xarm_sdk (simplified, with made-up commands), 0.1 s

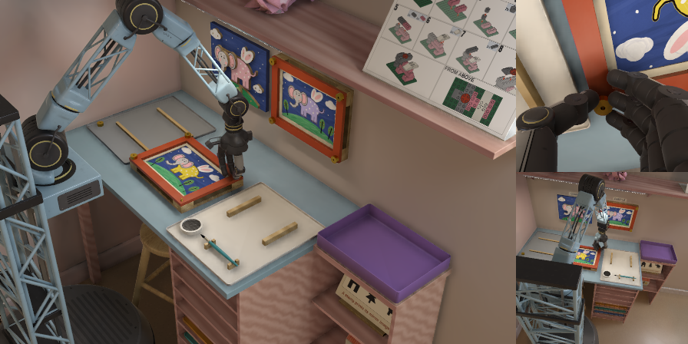R 638 -184 68, 0 1 -100, 31 95 1, 11, tips 0 -16 174, 30 14 176, 0 18 177, -30 17 177. Base. Camera -567 -1775 1482, 52 63 -58, 77 -64 0
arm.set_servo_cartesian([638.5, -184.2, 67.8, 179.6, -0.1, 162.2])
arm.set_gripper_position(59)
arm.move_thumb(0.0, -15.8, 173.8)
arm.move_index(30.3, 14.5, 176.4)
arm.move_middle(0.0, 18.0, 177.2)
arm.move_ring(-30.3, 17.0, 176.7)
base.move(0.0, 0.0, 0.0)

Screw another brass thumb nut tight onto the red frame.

arm.set_servo_cartesian([641.6, -179.0, 67.7, 180.1, -0.2, 136.2])
arm.set_gripper_position(0)
arm.move_thumb(0.0, -11.8, 172.8)
arm.move_index(30.3, 13.5, 176.4)
arm.move_middle(0.0, 13.0, 176.1)
arm.move_ring(-30.3, 14.9, 175.9)
base.move(0.1, 0.0, 0.0)
